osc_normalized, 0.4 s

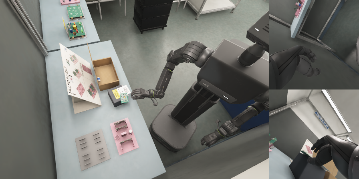R 341 -384 941, 74 -58 -34, 27 -21 94, 24, tips 12 21 104, 18 57 105, 3 58 105, -11 58 102, -23 60 92. L 223 187 818, 11 26 -96, -81 58 7, 28, tips 12 -19 105, 19 -59 105, 6 -60 105, -8 -33 55, -18 -33 50. Base. Camera 728 -132 1839, -43 -28 -86, -63 77 7

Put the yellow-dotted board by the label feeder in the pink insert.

[0.010, -0.007, -0.006, 0.000, 0.004, -0.006, 0.42, 0.000, 0.000, 0.000, 0.000, 0.000, 0.000, 0.000, 0.000, 0.000, 0.000, 0.000, 0.000, 0.000, 0.000, 0.000, 0.003, -0.002, 0.000, 0.000, 0.000, 0.000, 0.33, 0.000, 0.000, 0.000, 0.000, 0.000, 0.000, 0.000, 0.000, 0.000, 0.000, 0.000, 0.000, 0.000, 0.000, 0.000, 0.000, 0.000, 0.000]
